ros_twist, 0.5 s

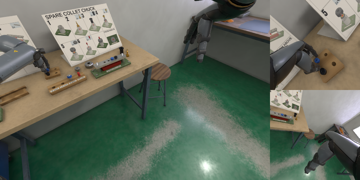R 498 -160 270, 0 0 -100, 100 0 0, 96, tips 17 -13 122, 29 106 123, 6 107 125, -18 107 121. L 662 570 30, 1 0 -100, -90 -44 -1, 17, tips 16 -23 124, 26 -69 125, 6 -44 75, -13 -41 67. Base. Camera 130 6 451, 69 5 -73, 7 -100 0

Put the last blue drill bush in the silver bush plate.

right_twist: {linear: {x: 0.000, y: 0.000, z: 0.000}, angular: {x: 0.00, y: 0.00, z: 0.00}}
right_gripper: {position: 0.096}
right_thumb: {thumb_x: 0.000, thumb_y: 0.000, thumb_z: 0.000}
right_index: {index_x: 0.000, index_y: 0.000, index_z: 0.000}
right_middle: {middle_x: 0.000, middle_y: 0.000, middle_z: 0.000}
right_ring: {ring_x: 0.000, ring_y: 0.000, ring_z: 0.000}
left_twist: {linear: {x: 0.000, y: 0.000, z: 0.000}, angular: {x: 0.00, y: 0.00, z: 0.00}}
left_gripper: {position: 0.007}
left_thumb: {thumb_x: 0.001, thumb_y: -0.016, thumb_z: 0.000}
left_index: {index_x: 0.000, index_y: 0.012, index_z: 0.000}
left_middle: {middle_x: 0.000, middle_y: 0.000, middle_z: 0.000}
left_ring: {ring_x: 0.000, ring_y: 0.000, ring_z: 0.000}
cmd_vel: {linear: {x: 0.000, y: 0.000}, angular: {z: 0.000}}
